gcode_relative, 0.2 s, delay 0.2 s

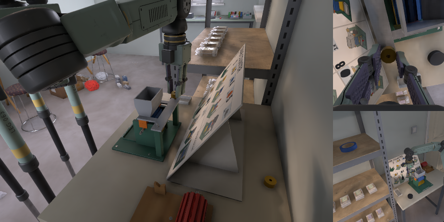R 578 128 154, -1 -3 -100, -96 27 0, 26. Base. Camera 753 -410 435, -30 78 -54, 94 33 -5

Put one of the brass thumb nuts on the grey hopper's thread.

G91 G1 X-0.1 Y0.2 Z-1.3 A0.0 B0.0 C0.0 S18.4
